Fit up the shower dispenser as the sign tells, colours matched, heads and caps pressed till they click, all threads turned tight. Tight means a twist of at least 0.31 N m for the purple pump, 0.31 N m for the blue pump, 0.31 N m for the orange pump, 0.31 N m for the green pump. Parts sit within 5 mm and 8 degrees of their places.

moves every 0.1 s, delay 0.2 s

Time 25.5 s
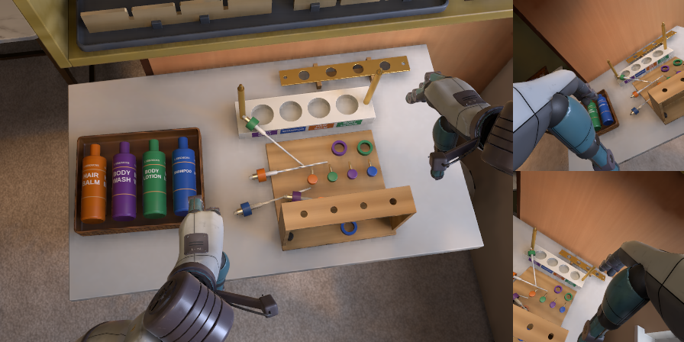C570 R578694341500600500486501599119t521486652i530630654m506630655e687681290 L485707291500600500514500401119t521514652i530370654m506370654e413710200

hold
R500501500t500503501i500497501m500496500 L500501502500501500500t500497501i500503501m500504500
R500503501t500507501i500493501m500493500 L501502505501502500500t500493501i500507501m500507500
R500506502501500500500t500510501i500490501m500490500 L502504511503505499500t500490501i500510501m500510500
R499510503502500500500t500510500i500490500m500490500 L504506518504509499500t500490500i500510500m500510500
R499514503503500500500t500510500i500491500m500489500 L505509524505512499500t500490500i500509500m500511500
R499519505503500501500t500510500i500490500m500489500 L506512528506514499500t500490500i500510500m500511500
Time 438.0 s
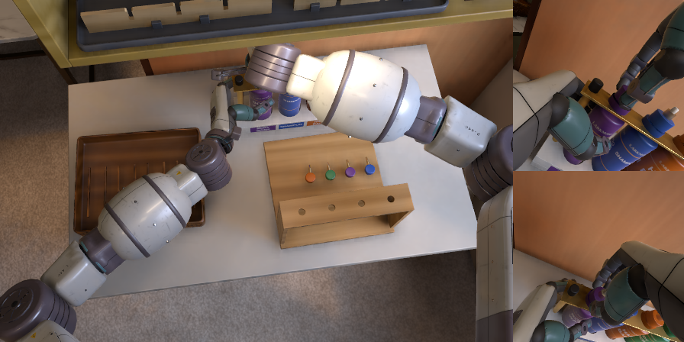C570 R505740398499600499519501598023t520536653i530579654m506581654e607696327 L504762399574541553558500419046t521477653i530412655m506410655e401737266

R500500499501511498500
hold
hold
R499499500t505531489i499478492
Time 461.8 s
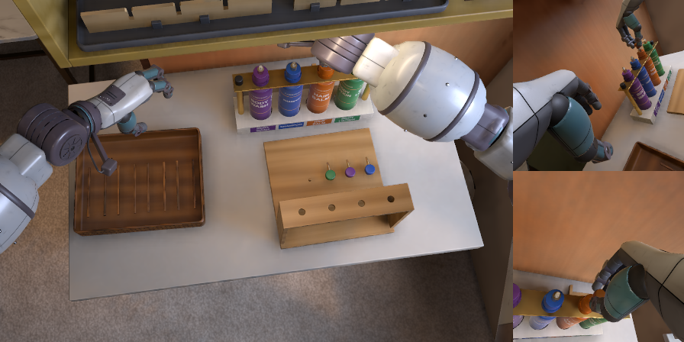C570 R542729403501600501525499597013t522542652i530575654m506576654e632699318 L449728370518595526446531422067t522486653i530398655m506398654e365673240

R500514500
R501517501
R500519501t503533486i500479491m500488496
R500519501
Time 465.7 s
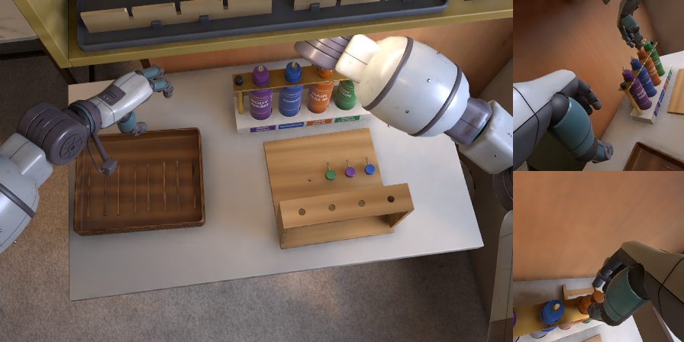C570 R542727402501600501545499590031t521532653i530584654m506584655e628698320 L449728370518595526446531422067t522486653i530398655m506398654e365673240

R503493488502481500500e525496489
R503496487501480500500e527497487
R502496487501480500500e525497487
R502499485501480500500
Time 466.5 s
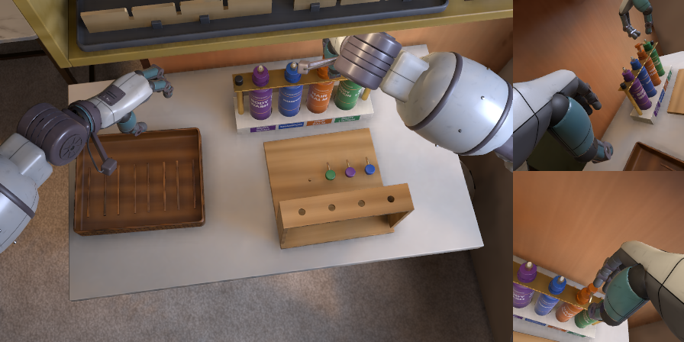C570 R543721393502600506496494600031t521532653i530584654m506584655e644696312 L449728370518595526446531422067t522486653i530398655m506398654e365673240

R502518474500481499500
R502523472499480499500e524505480
R503527472499480500500e524505479
R504529474499480500500e523506479
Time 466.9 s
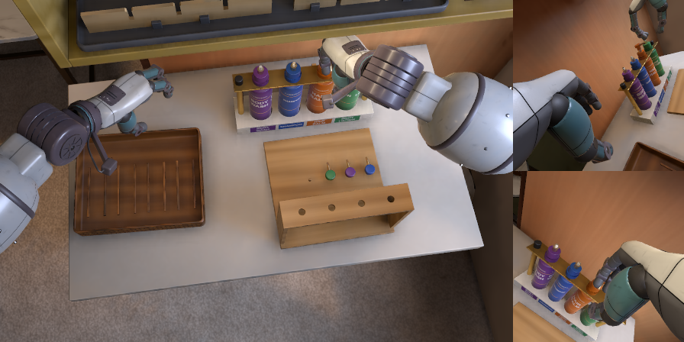C570 R544727382501600508466493594031t521532653i530584654m506584655e656699303 L449728370518595526446531422067t522486653i530398655m506398654e365673240

R504531476499480500500e520508480
R504533479498480500500e517508481
R504536480498481500500e515508482
R505538482498481500500
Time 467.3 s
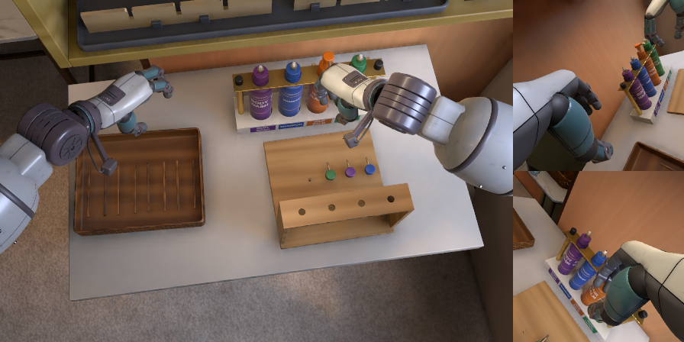C570 R545737373500600507444494582031t521532653i530584654m506584655e663701297 L449728370518595526446531422067t522486653i530398655m506398654e365673240

R505539482498480500500
R505537483498480501500
R505538482498480500500
R505537482498481500500
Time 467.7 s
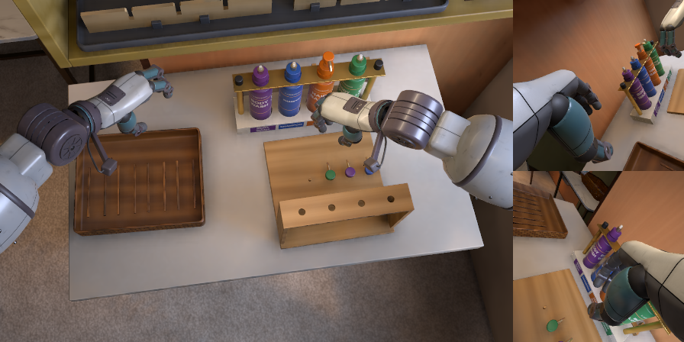C570 R547753364499600505421496561031t521532653i530584654m506584655e669705289 L449728370518595526446531422067t522486653i530398655m506398654e365673240

R505536483498481500500
R504536483498481500500e501507496
R504531486499484500500
R502522490499489500500
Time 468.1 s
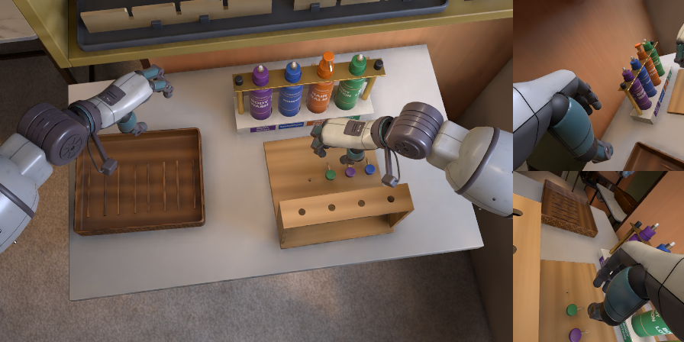C570 R549768356498600502408497538031t521532653i530584654m506584655e670708286 L449728370518595526446531422067t522486653i530398655m506398654e365673240

R501513494499493500500
R500506497
hold
hold
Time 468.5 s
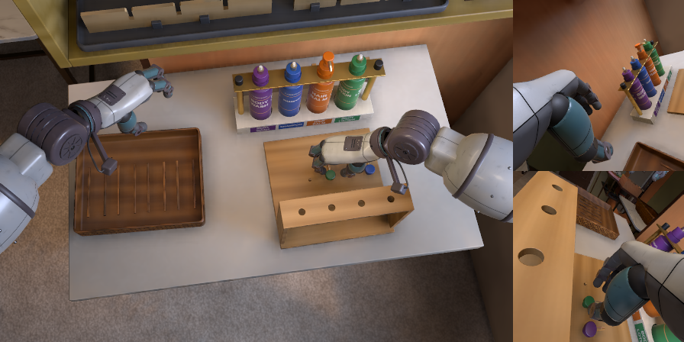C570 R550776353497600501403497525031t521532653i530584654m506584655e670710286 L449728370518595526446531422067t522486653i530398655m506398654e365673240

hold
R500506500
R500512500
R499519500
R499520501
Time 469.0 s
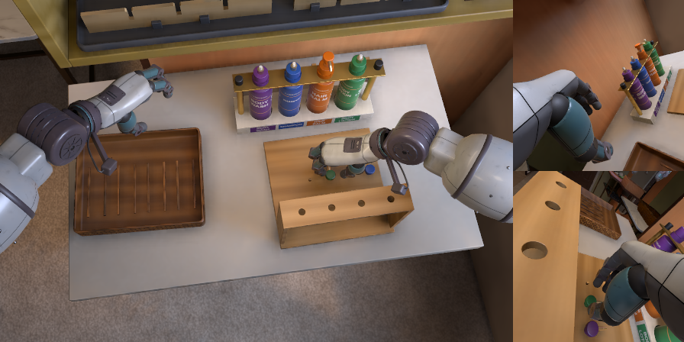C570 R550778352497600501403497524031t521532653i530584654m506584655e670711285 L449728370518595526446531422067t522486653i530398655m506398654e365673240

R500518501
R500513501
R500507500
hold
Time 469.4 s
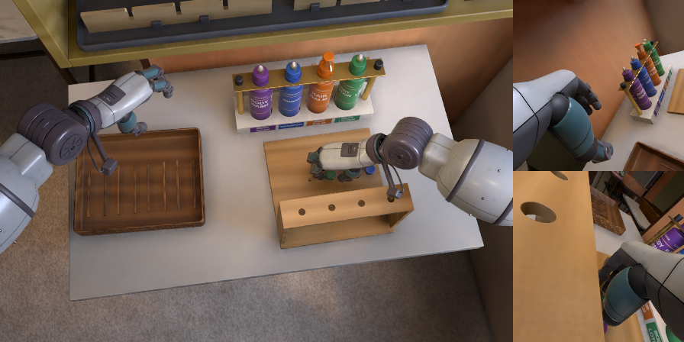C570 R550785353497600501403497524031t521532653i530584654m506584655e668714285 L449728370518595526446531422067t522486653i530398655m506398654e365673240

hold
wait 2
Rt500504500i500498501m500496500
Rt500505500i500497501m500495500
Rt500505500i500496500m500495500
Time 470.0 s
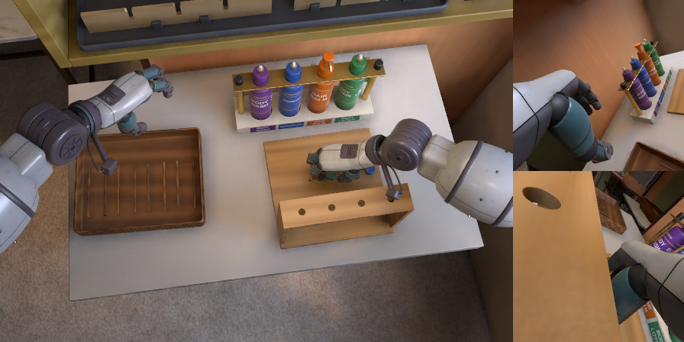C570 R550786353497600501403497524031t521532653i530584654m506584655e668715285 L449728370518595526446531422067t522486653i530398655m506398654e365673240

Rt500504500i500493500m500495500
Rt500504500i500494500m500495500
Rt500504500i500494500m500494500
Rt500501499i500498499m500499499
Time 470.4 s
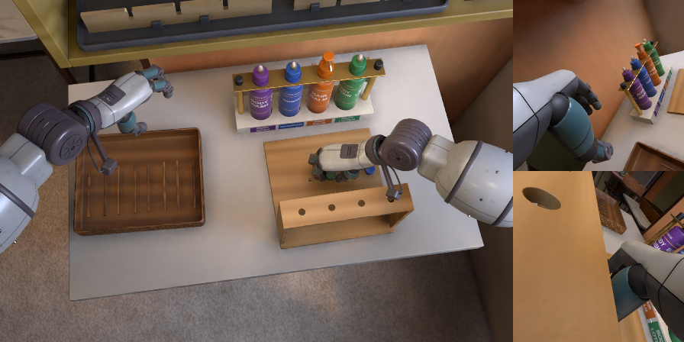C570 R550786353497600501403497524018t522538654i530577655m506577655e668715285 L449728370518595526446531422067t522486653i530398655m506398654e365673240

Rt501514496i499490497m500496498
Rt503528490i499482493m500492496
Rt504537485i499477491m501488495
Rt504535485i499477490
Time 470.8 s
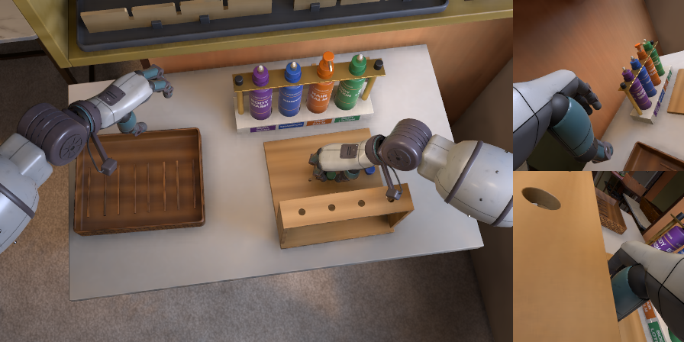C570 R550786353497600501403497524014t522540653i530575655m506576654e668715285 L449728370518595526446531422067t522486653i530398655m506398654e365673240

Ri499476490m501487494
Rt503534486
hold
hold
R500492500
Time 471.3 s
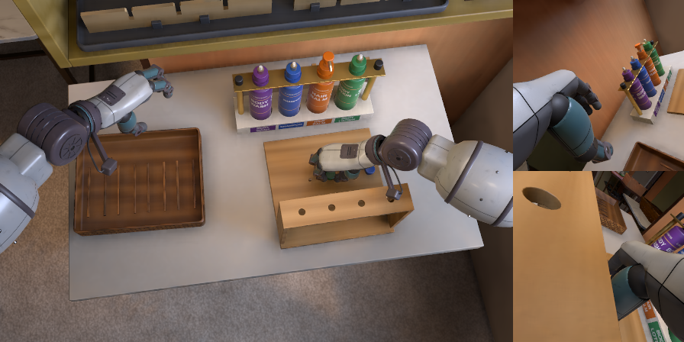C570 R550786353497600501403497524013t522542653i530575655m506576654e668715285 L449728370518595526446531422067t522486653i530398655m506398654e365673240

R500483501500502499500
R501474504501509499500e505486501
R502472507501515498500
R503473509501519498500
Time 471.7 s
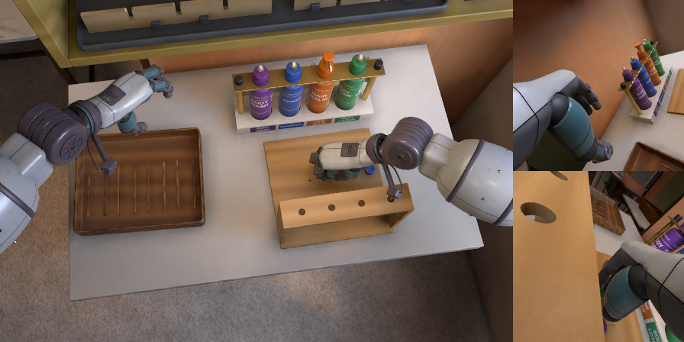C570 R550782353498600501403498526013t522542653i530575655m506576654e669712285 L449728370518595526446531422067t522486653i530398655m506398654e365673240

R503476509501520498500
R503477510502520498500
R503478510502520497500
R502479509502520497500
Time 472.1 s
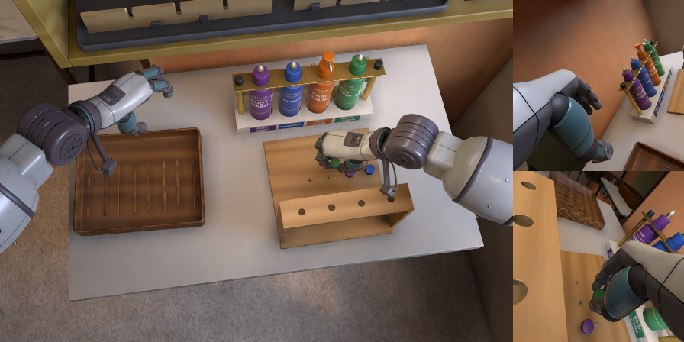C570 R551772356501600502412500547013t522542653i530575655m506576654e671709285 L449728370518595526446531422067t522486653i530398655m506398654e365673240

R502478509502520498500
R503478510502520498500
R503479510502520498500
R503480511502521498500e492497511
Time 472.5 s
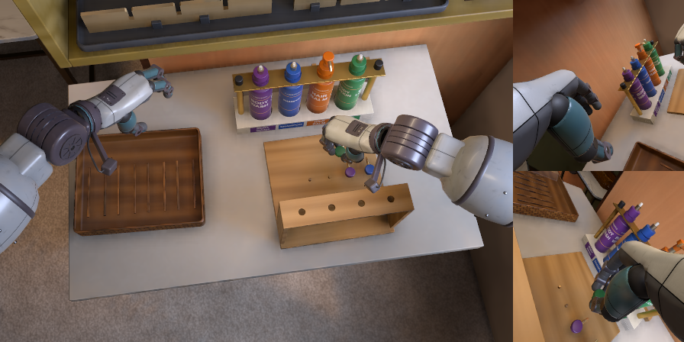C570 R552764360505600504428501570013t522542653i530575655m506576654e670708287 L449728370518595526446531422067t522486653i530398655m506398654e365673240

R502481510502521499500
R502481510502520499500
R502481510502520499500
R503482511502520499500
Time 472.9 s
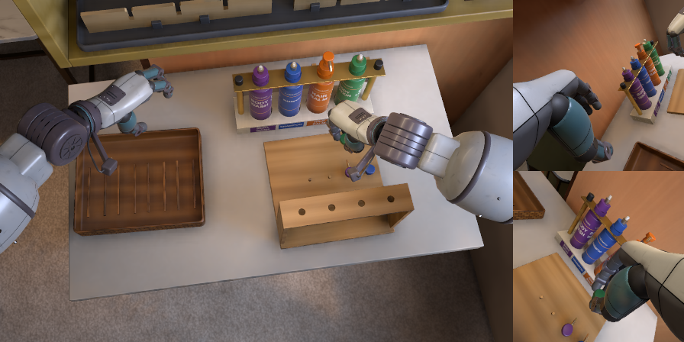C570 R554754365508600504455500589013t522542653i530575655m506576654e666707291 L449728370518595526446531422067t522486653i530398655m506398654e365673240

R502483510502520499500
R503485510502520499500e484499515
R502485510502520499500e483497516
R502485510502521500500
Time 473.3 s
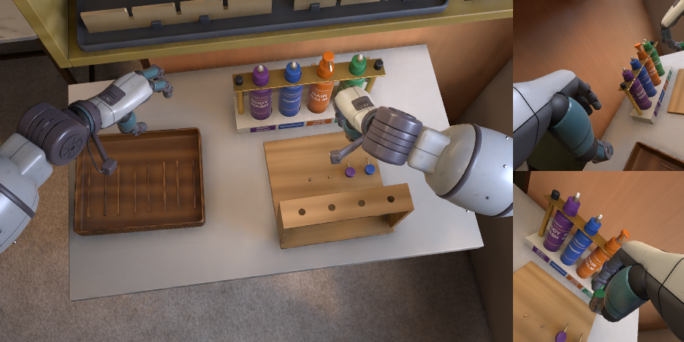C570 R555747369509599504481498598013t522542653i530575655m506576654e660708297 L449728370518595526446531422067t522486653i530398655m506398654e365673240

R502486509502521500500
R502486509502520499500
R502485510502520499500
R502485510502520500500
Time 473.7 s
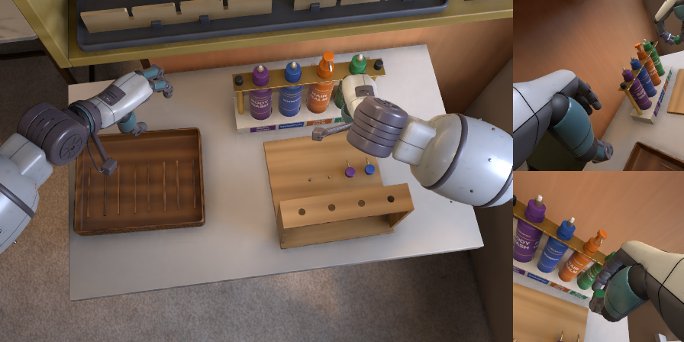C570 R556741373510599504510495599013t522542653i530575655m506576654e653708303 L449728370518595526446531422067t522486653i530398655m506398654e365673240

R502486509502520500500e479496516
R502487509501520499500
R502486509501520499500e479488517
R501487509501519499500e485473517
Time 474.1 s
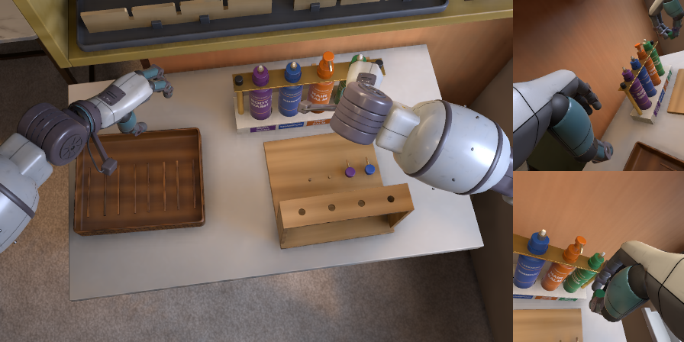C570 R557735377511599505535492594013t522542653i530575655m506576654e647707307 L449728370518595526446531422067t522486653i530398655m506398654e365673240

R501487510502518500500e490453518
R502488511502518500500e492442517
R503488512501519500500e488439516
R502488514501520501500e484444514
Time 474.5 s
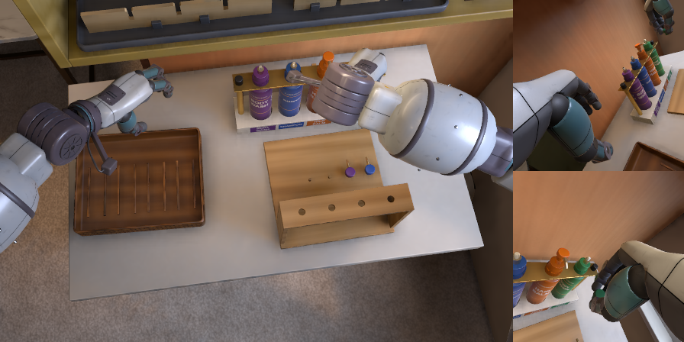C570 R558730380512599504558490581013t522542653i530575655m506576654e641697314 L449728370518595526446531422067t522486653i530398655m506398654e365673240

R502489515501520502500e483452511
R502491516501520502500e480461510
R502492517501520502500e478467509
R502495519501520502500e476474509
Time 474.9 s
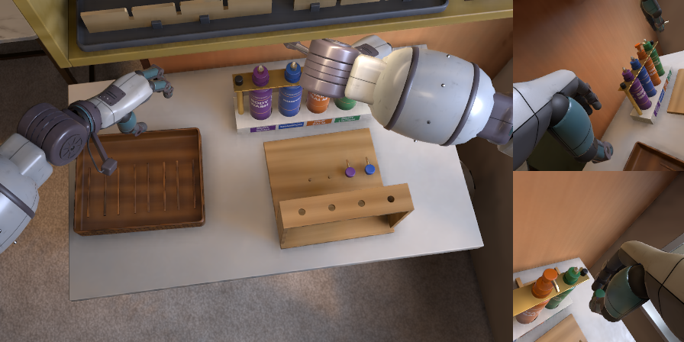C570 R559725387511599502580490558013t522542653i530575655m506576654e633671320 L449728370518595526446531422067t522486653i530398655m506398654e365673240

R502497520501520502500e475474508
R502499521501520502500e475477507
R502499522501520503500e473477507
R502502522501519503500e474482506
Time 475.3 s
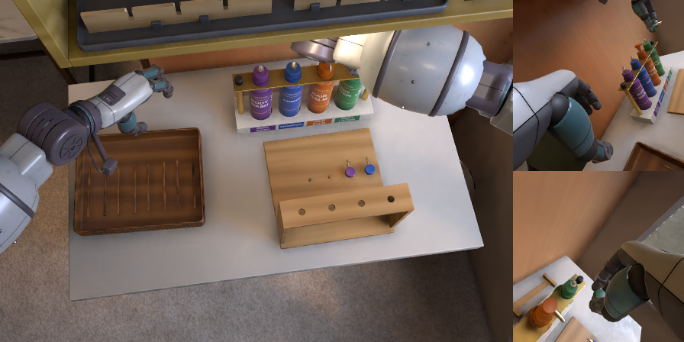C570 R560724394509600501594491533013t522542653i530575655m506576654e623661324 L449728370518595526446531422067t522486653i530398655m506398654e365673240

R502503522501519503500e472487507
R501503519501515503500t502534486m501486494e478492505
R501501513501511502500e483494504
R501500507500506501500e491495501
